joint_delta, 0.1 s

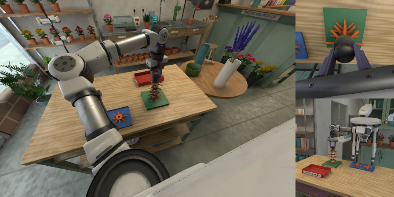R joints -22 111 84 95 68 94 -87, 682 -249 201, -1 0 -100, 20 -98 0, 39. Torso joints 631. Base. Camera 243 -28 561, 62 -24 -75, -36 -93 0

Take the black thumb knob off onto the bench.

R507511507494495502222490 B500500500
